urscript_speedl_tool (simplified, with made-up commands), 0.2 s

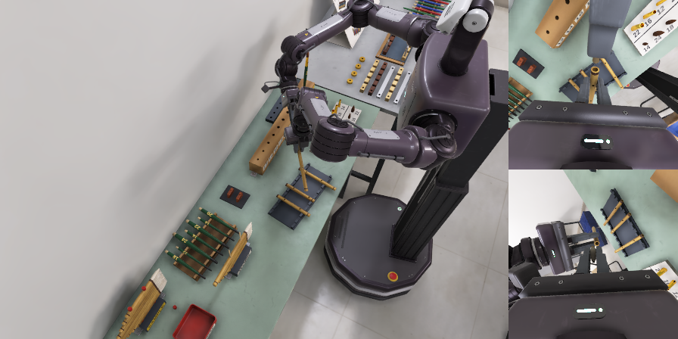R 115 1187 966, 13 54 -83, -12 84 53, 10. L 130 1236 894, -2 100 7, 98 0 20, 12. Base. Camera 2220, -2 84 55, 100 3 0

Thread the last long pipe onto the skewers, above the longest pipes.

right: speedl(in_tool([0.002, 0.000, 0.027, 0.00, 0.00, 0.00]), a=5)
right: rq_move(254)
left: speedl(in_tool([-0.005, -0.016, -0.029, -0.04, 0.12, 0.19]), a=5)
left: rq_move(254)
set_base([0.000, 0.000, 0.00])
